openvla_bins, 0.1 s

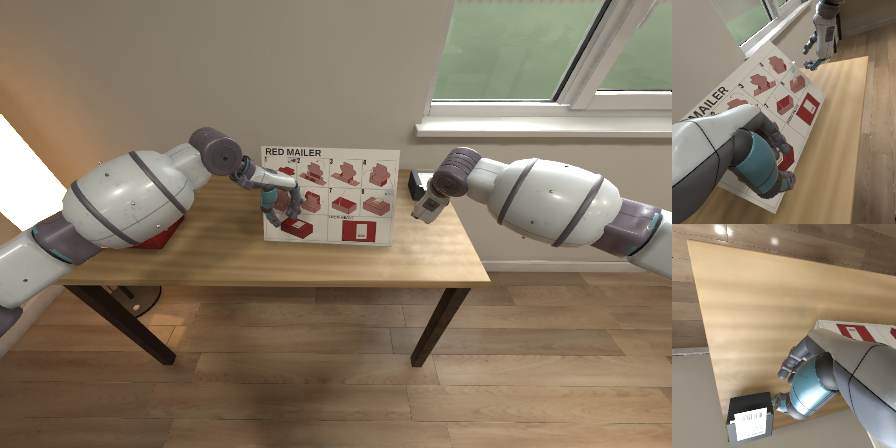R 300 -74 817, 32 -28 91, -49 77 41, 25, tips 21 35 153, 30 81 154, 6 81 154. L -143 -20 719, 3 78 63, -71 46 -54, 31, tips 21 -32 153, 30 -83 154, 5 -83 154. Base. Head 0 43. Camera 1411, 0 -73 -68

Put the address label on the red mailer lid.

133 124 134 133 128 115 55 128 128 128 128 128 128 128 128 128 128 128 128 128 128 128 65 128 128 128 128 128 128 128 128 128 128 128 128 128 128
